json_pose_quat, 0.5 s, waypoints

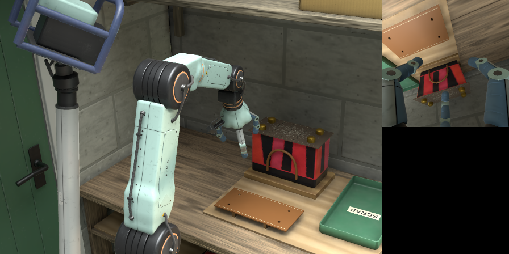R 480 51 227, 34 3 -94, 73 63 28, 100, tips 0 -58 147, 50 29 147, -50 29 147. Base. Camera -788 -693 990, 73 53 -44, 57 -82 -5
{"arm": {"position": [0.480, 0.051, 0.227], "rotation": [0.147, 0.423, 0.890, 0.089], "gripper": 0.100, "thumb": [0.000, -0.058, 0.147], "index": [0.050, 0.029, 0.147], "middle": [-0.050, 0.029, 0.147]}, "base": [0.000, 0.000, 0.000]}

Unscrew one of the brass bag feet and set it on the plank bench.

{"arm": {"position": [0.480, 0.050, 0.307]}}
